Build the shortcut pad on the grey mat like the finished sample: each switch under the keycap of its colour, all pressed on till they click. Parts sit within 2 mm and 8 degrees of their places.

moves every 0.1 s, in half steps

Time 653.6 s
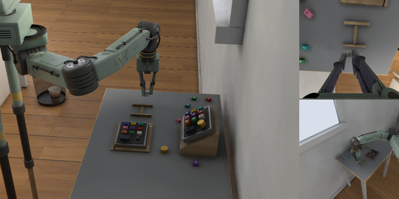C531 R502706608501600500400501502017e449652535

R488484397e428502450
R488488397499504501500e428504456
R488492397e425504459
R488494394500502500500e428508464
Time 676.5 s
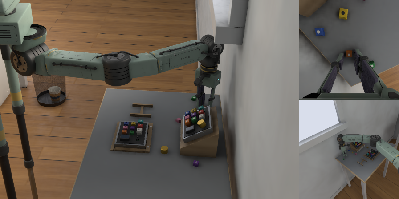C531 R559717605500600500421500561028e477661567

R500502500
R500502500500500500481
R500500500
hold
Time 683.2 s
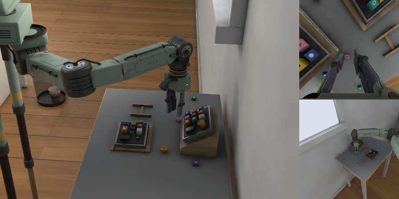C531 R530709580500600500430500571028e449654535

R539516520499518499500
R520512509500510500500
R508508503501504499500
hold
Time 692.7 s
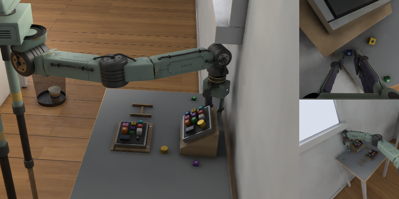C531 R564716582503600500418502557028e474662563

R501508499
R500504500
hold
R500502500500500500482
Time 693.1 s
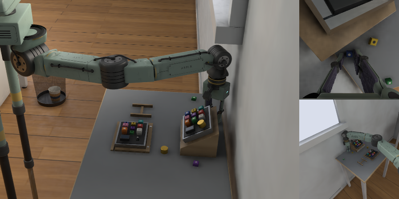C531 R564717582503600500418502557028e475662563

hold
hold
hold
hold
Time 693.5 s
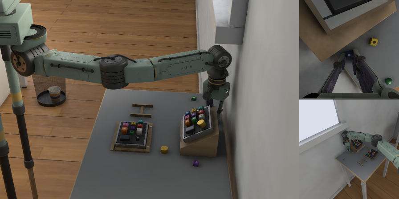C531 R564717582503600500418502557017e475662563

hold
hold
hold
R500490500
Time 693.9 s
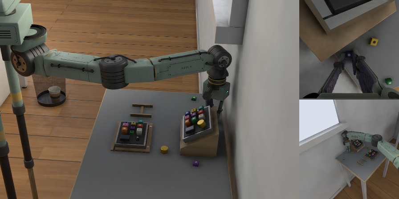C531 R564717582503600500418502557017e475662563

R500474500
R486468500500498500500
R459480501501492504500e478484463
R428494498500486506500e455488432
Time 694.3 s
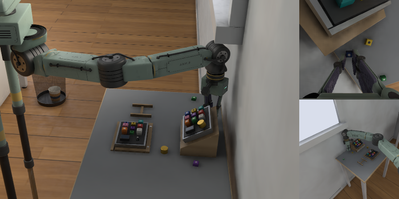C531 R561713582502600500416502555017e472660560

R404496497501482504500e440490413
R388492495500478503500e426492408
R383486492501478501500e421490415
R380484489501476504500e418490423
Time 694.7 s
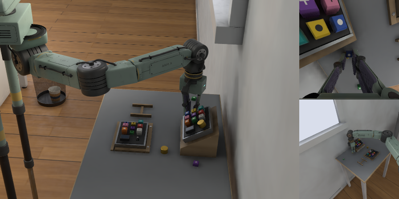C531 R540711581502600499409502542017e458657541

R383480487501476504500e417486433
R384478482501476504500e415488440
R383478481501476501500e411492444
R383476478501476501500e408492450
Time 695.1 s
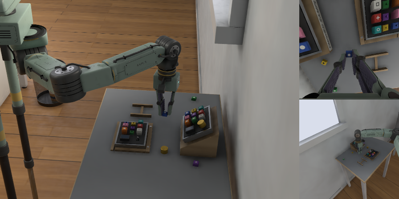C531 R516707578501600500404501527017e440655528

R384478477500476503500e408496456
R386482473500478503500e404502460
R391488470501480504500e404506466
R410498471501484504500e414510473
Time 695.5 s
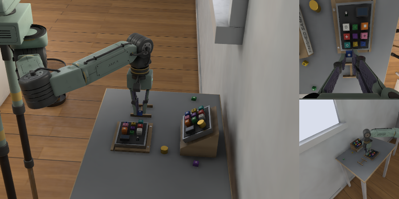C531 R493704572501600500401501512017e420655520

R432506477e434512481
R460512486e458510488
R483510491
R497506497500498500500
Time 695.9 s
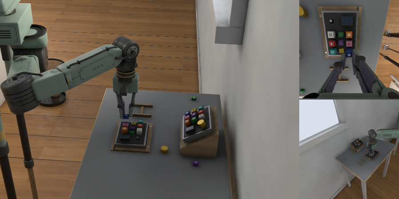C531 R483705569500600500400500508017e410657517

R500502500
R500500500500500500500
hold
hold
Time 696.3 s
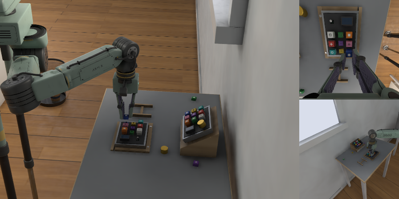C531 R483705569500600500400500507017e410657517

hold
R500510500500502500500
R500520500500506500500
R500522500
R500514500
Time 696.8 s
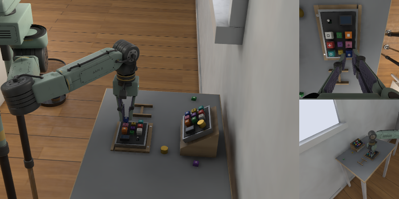C531 R483708569500600500401500510017e410659517

R500510500
R500510500
R500512500
R499514499
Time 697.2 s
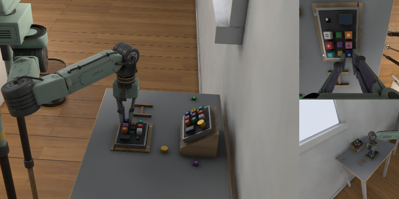C531 R483710569500600500401500510017e410660517

R500508500
R499500499500500500510
R499498499500500500506
hold
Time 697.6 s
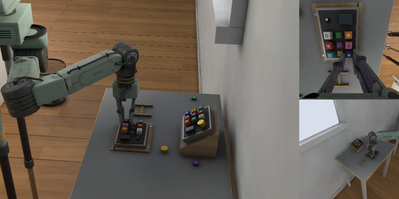C531 R483710569500600500401500510023e410660517

hold
hold
hold
R500486500
R503474503
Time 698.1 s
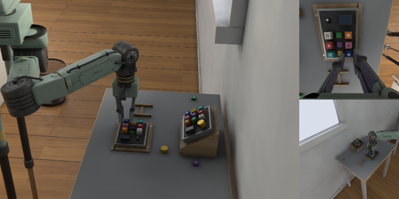C531 R483708569501600500401501510023e410660517

R518476513500502500500e525478509
R537488528501504501505e551482514
R558494544501506501500e575482522
R573496557500508500500
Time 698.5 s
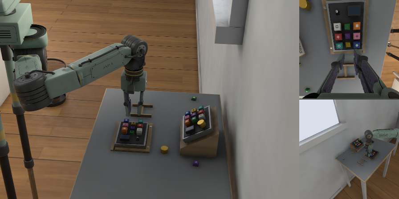C531 R492706575500600500401500513028e419656519

R582496565499508499500
R583500567500510500500
R585502565500510500500e595490550
R586506567499510499500e587488554
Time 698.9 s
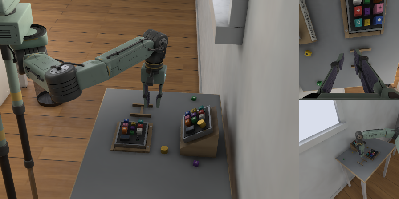C531 R509706589499600500402499520028e439654528

R586506567500508497500
R583508567501508499500
R583508564501510499500
R585510565500510497500e575502572
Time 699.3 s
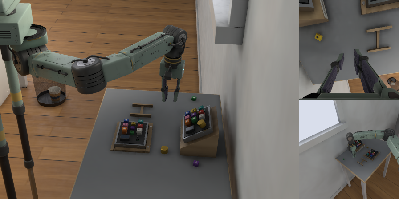C531 R526707602499600500404499526028e457654541

R586512567500510497500e572504578
R583514564499508499500e567508582
R579518563500508497500e558508581
R572520556500508497500
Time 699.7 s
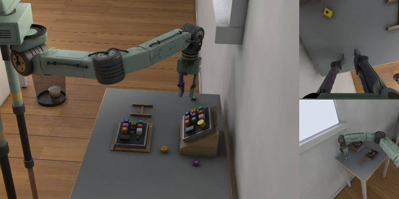C531 R543710615499600500405499532028e471655558

R556516543500506497500
R538514527500504497500
R518512513500502497500
R507508504
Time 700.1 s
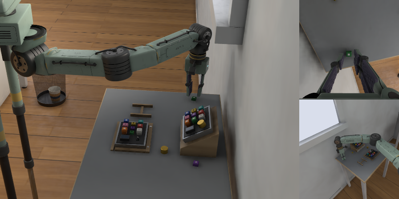C531 R550713621500600500406500534028e476657568

hold
hold
hold
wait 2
R499510499500498500500
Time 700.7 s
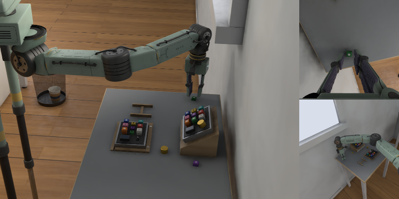C531 R550713621500600500406500534028e476658568

R499520499500496500500
R499522499
R501516499
R500510500
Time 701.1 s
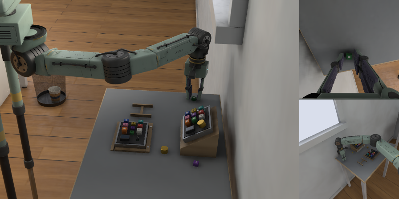C531 R550717620500600500405500533028e476660567

hold
hold
hold
R500500500500500500483
hold
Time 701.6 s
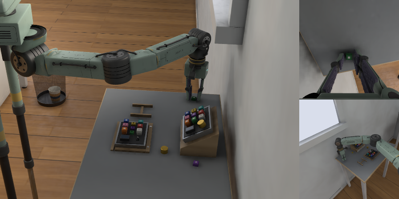C531 R550717620500600500405500533026e476660567

hold
hold
hold
hold
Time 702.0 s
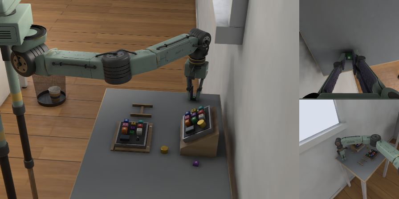C531 R550717620500600500405500533017e476660567

hold
hold
R500492500
R500474500
R490464496
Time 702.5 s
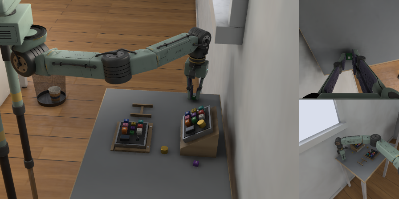C531 R550715620500600500405500533017e476659567

R472464483500496500500e485476473
R448470464500494500500e466474443
R428470447501492501500e448474422
R415472435500492503500
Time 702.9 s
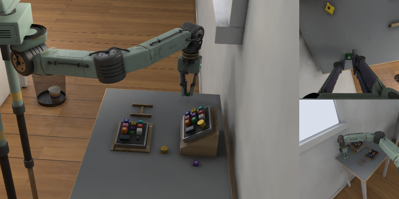C531 R540708614501600500404501529017e470654557

R413474426500492503500
R414480422500490503500
R417484419500490503500e417492419
R417488416500490503500
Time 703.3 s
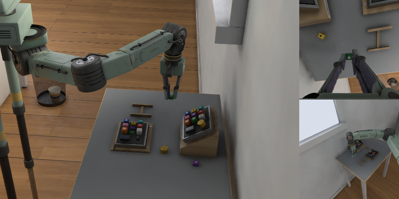C531 R523704599501600500403501523017e454652540

R420492416500492503500
R421494412500492503500
R423496411499490501500e404504443
R426498408500490500500e398506449
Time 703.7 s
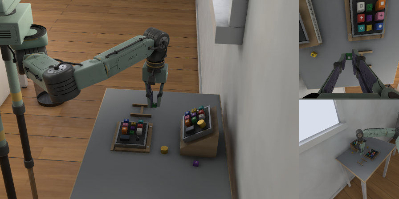C531 R507703581501600500401501517017e435653526

R428502408500490500500e397510456
R434504408500490503500e401516463
R440506408500492503500e410518471
R452508418500494503500e422518478
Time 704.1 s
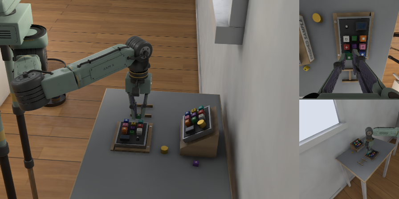C531 R493703562500600500401500510017e415656518

R471510439500494500500e449514488
R486510460e472510494
R494508483e490504499
R499504496
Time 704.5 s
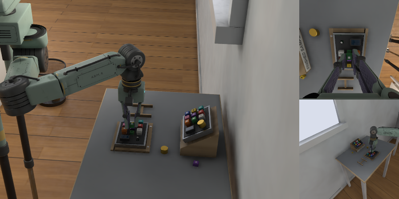C531 R489705553500600501400500508017e407659516

R500502500
hold
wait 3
R500508500
R500516497
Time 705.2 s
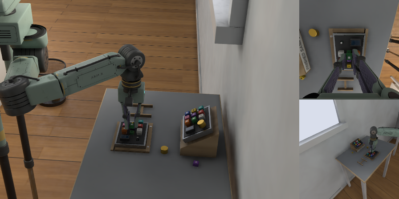C531 R489706553500600500400500508017e407659516

R500516497
R500512500
hold
R500502500500500500510
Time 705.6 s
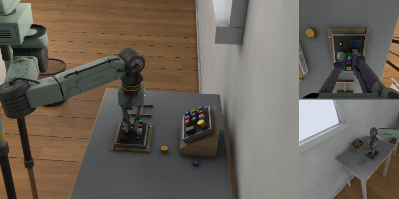C531 R489708553500600500400500508017e407660516

R500500500500500500505
hold
hold
hold
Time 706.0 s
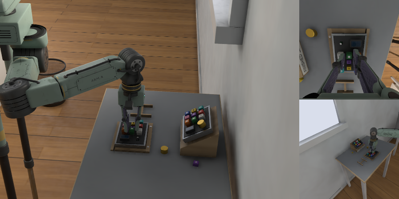C531 R489708553500600500400500508022e407660516

R500496508
R501492516500500500487
R501492513
hold
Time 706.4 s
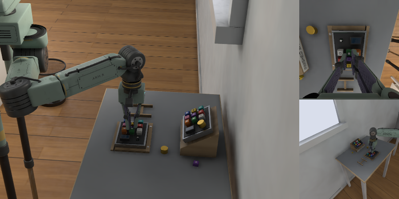C531 R489707555500600500400500508009e408660516

R500504500
R500510500
R500518500
R500518500
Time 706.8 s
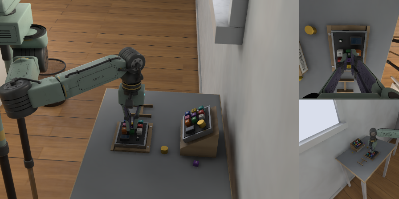C531 R489709555500600500400500508008e408661516

R500508500
R501500501
R501498501
hold
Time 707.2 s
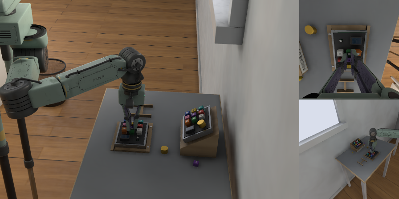C531 R489708555500600500400500508008e408661516

hold
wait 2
R500488500e499486501
R501478496
R513478479500502500500
